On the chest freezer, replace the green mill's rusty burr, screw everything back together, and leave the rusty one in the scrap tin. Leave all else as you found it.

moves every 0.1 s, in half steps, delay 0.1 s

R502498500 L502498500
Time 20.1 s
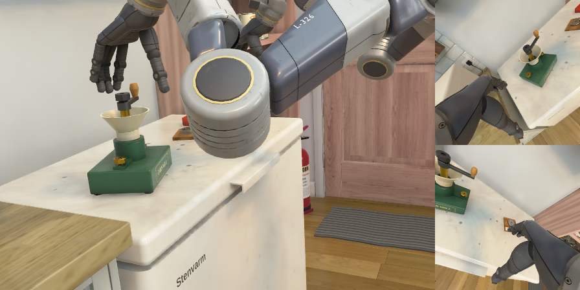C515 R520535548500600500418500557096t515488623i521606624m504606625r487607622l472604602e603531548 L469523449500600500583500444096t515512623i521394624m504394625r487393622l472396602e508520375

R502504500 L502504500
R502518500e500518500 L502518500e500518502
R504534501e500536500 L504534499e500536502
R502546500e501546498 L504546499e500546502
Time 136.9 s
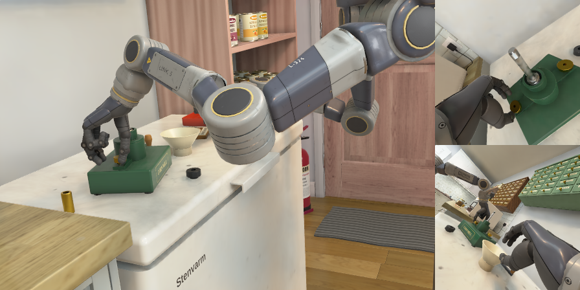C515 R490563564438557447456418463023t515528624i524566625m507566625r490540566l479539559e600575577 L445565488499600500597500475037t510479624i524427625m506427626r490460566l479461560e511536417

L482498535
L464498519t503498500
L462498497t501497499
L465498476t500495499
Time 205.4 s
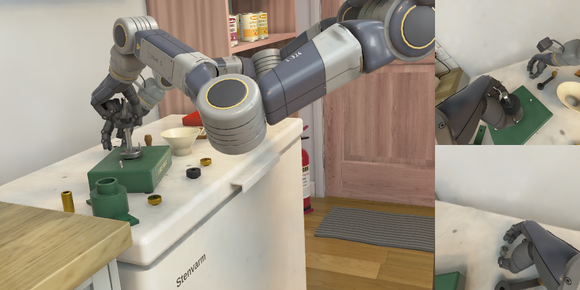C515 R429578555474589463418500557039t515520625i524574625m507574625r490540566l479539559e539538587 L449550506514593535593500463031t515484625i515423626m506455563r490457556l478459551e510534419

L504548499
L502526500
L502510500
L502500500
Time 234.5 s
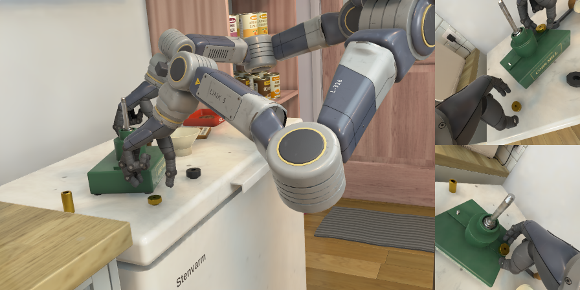C515 R452566524500600500400500498039t513519624i524573626m506573625r490540566l479539559e531527583 L467573468500600500594500467055t515488625i523418625m506418625r490460566l479461560e532547395

hold
hold
hold
R487500483
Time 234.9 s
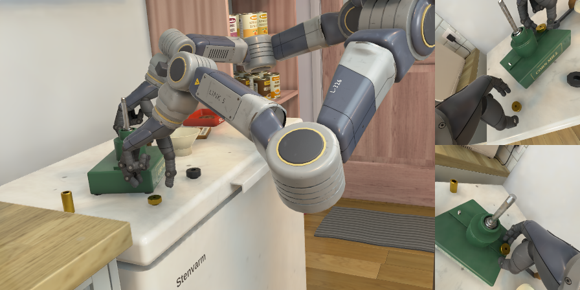C515 R452566524500600500400500498039t515520624i524573626m506573625r490540566l479539559e531527583 L467573468500600500594500467055t515488625i523418625m506418625r490460566l479461560e532547395

R471502466
R460500473e473484457
R457498492
R463498517t500501500
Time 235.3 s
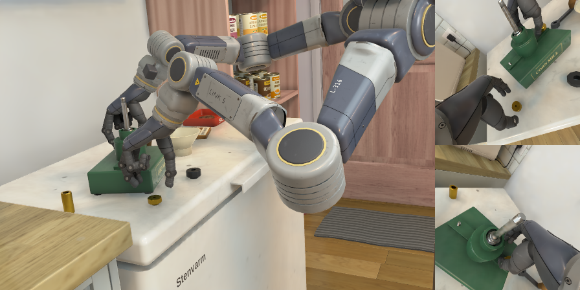C515 R444566519500600500400500498039t515519624i524573626m506573625r490540566l479539559e527525577 L467573468500600500594500467055t515488625i523418625m506418625r490460566l479461560e532547395

R476498537
R497498546t499501500
R520500547t497500501
R538502530t496497501
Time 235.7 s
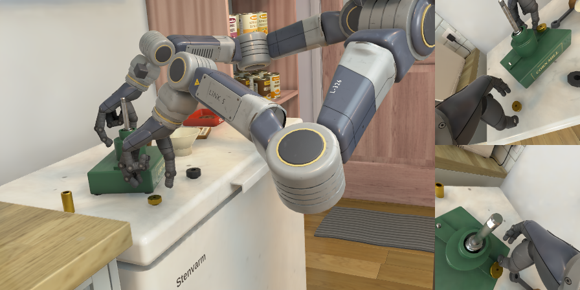C515 R440566525500600500400500498035t518523624i524573626m506573625r490540566l479539559e527524576 L467573467500600500594500467055t515488625i523418625m506418625r490460566l479461560e532547395

R549502508e520508532
R545500483t499494501
R531498466t500494500
R507500455t502495500
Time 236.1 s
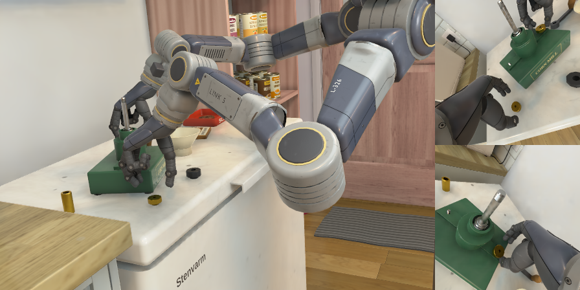C515 R449566527500600500400500498038t512521625i524573626m506573625r490540566l479539559e531526583 L467573468500600500594500467055t515488625i523418625m506418625r490460566l479461560e532547395

R485500458t503498500
R467498475t502501500
R460496496t501503500
R464498519
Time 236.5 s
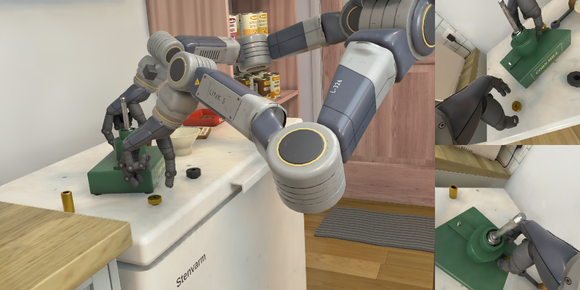C515 R444566519500600500400500498041t515517625i524573626m506573625r490540566l479539559e527525576 L467573468500600500594500467055t515488625i523418625m506418625r490460566l479461560e532547395

R476498537t500503499e499490504
R497498546t498503499
R518500547t496501500
R539502532t495497500
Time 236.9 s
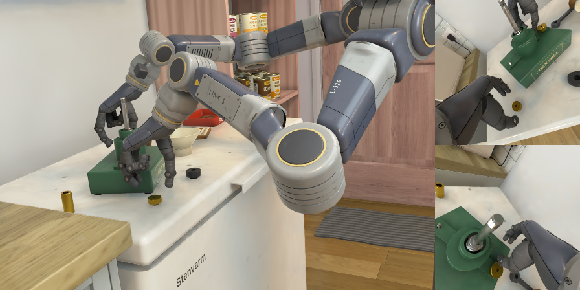C515 R440566526500600500400500498034t518525623i524573626m506573625r490540566l479539559e527524577 L467573467500600500594500467055t515488625i523418625m506418625r490460566l479461560e532547395

R550500510t497495501
R549500483t499494501
R541500467t500494501
R525498475t502497500
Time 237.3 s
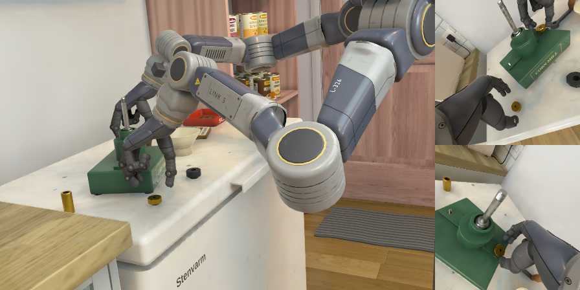C515 R450566526500600500400500498038t513520624i524573626m506573625r490540566l479539559e531527583 L467573468500600500594500467055t515488625i523418625m506418625r490460566l479461560e532547395

Rt502500500
hold
hold
Rt500501500
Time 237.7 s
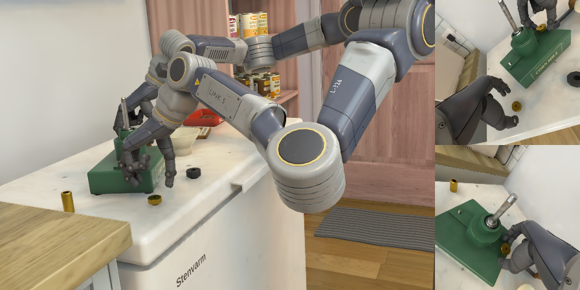C515 R452566524500600500400500498039t515519624i524573626m506573625r490540566l479539559e531527583 L467573468500600500594500467055t515488625i523418625m506418625r490460566l479461560e532547395

hold
R502500500500480500500t500505500i500493500m500495500e504496509 L502506500i500501500
R502500501500444500500t500505500e512490524 L502522501
R503500503500420500500t500505500i499493500m500495500 L502532501
R501498504498414500500t500505500i499493500m500495500 L502532501
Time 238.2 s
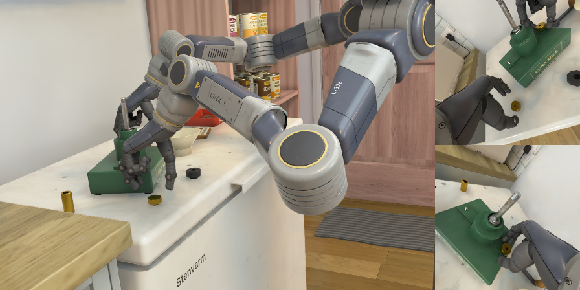C515 R452567524501600500402501478031t515523624i524568626m506570625r490540566l479539559e532526585 L467575468500600500594500467055t515488625i523419625m506418625r490460566l479461560e533548396

R500498500498416500500t500504500i500493500m500495500 L502530500
R502498500499438502500t500504500i500498499m500495500 L502520500
R504498499500470502500t499500500m500495500 L502508500
Rt499500499m500498500e495494497
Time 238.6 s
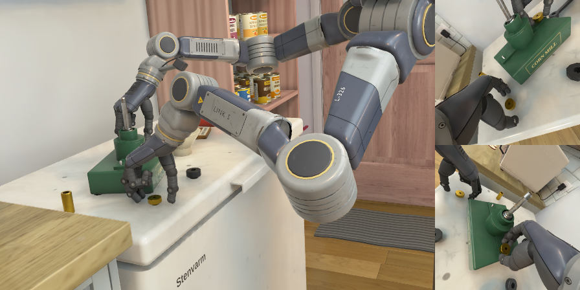C515 R451566524500600499430500429023t516526625i524563626m506564625r490540566l479539559e533528585 L467581468500600500594500467055t515488625i523419625m506418625r490460566l479461560e535551396

Rt499507498i500493499m500498499
R502500500500524500500t500514496i499490498m500495497r500500497l500500498
R504500499500558500500t501516496i499489497m500494497l501500497e508526498
R504500501500580500500t502513497i499493498m500496498r500500497e505536486
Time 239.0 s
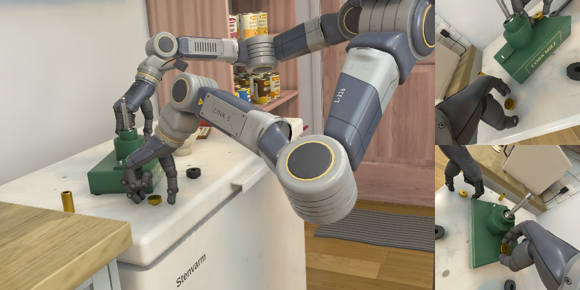C515 R451567524500600500427500431021t515527624i524562626m506563625r490540565l479539559e533527586 L467582468500600500594500467055t515488625i523419625m506418625r490460566l479461560e535552396

R502498501500590500500m499494498r500500497l501501497
R500498502502594500500t506513497i498493498m499492497r500500497
R500500502500600500500t507511497m499492497r500500497l500500498
R500498502500606500500t507513497m499491497r500501497l500500498
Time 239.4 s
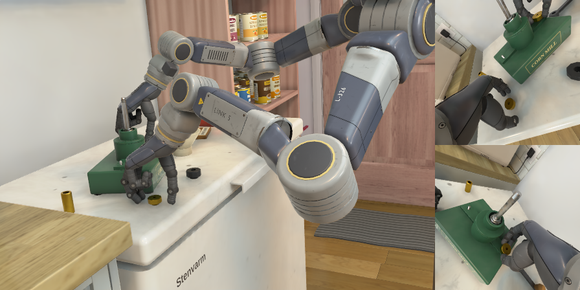C515 R452567524501600500401501489019t512528624i525561626m507565625r490540561l479540555e532532582 L467582468500600500594500467055t515488625i523419625m506418625r490460566l479461560e536551396

R503498503500608500500t508515496m499490496l500500498e457484420
R503498503502606501500i498493498r500501498l500501498
R505498503502574500500t509515496m499489496r500501498
R507498502500530500500l500501499
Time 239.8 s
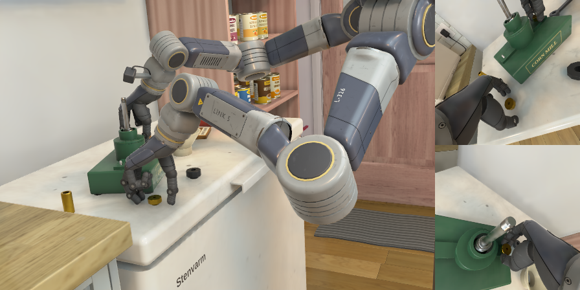C515 R451567524500600499417500555019t513529624i524560625m506565625r490541558l479540553e524529566 L467582468500600500594500467055t515488625i523419625m506418625r490460566l479461560e535551396

hold
R505498503t508515496r499501499l500501499
hold
hold
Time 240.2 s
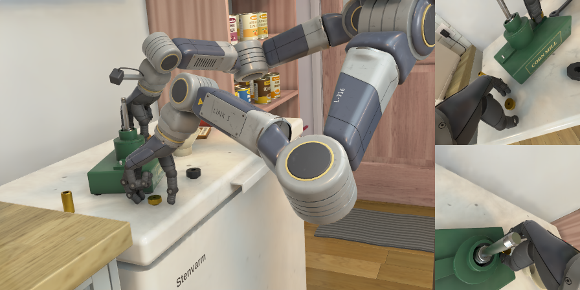C515 R451567524499600500431500573019t513529624i524560626m506565625r490542556l478541551e523529562 L467582468500600500594500467055t515488625i523419625m506418625r490460566l479461560e535551396

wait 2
L505498503
hold
Rt509515496i498492497r500501500
hold
